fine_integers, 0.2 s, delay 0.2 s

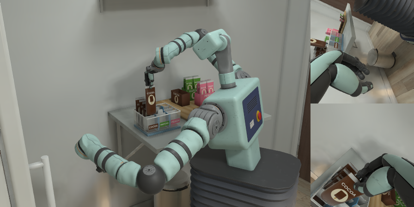R 477 -33 257, 7 -3 -100, 87 -48 7, 0, tips 12 33 104, 19 45 105, 5 45 105. L 433 376 21, 32 -16 -93, 23 97 -8, 13, tips 12 -27 104, 21 -53 105, 5 -52 105. Base. Camera -340 1252 701, 49 -80 -33, -86 -51 -2
47691,-3345,25653,26497,15659,619,0,1200,3314,10376,1923,4536,10516,453,4486,10477,43313,37578,2072,3096,27710,-1738,1335,1224,-2656,10401,2054,-5252,10490,534,-5249,10481,0,0,0

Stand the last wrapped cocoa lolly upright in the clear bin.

47753,-3306,19233,26462,15723,706,51,1249,4606,9880,1854,3912,10270,456,3883,10155,43303,37582,2077,3096,27711,-1739,1391,1219,-2653,10397,2053,-5257,10488,533,-5267,10489,-1,22,2
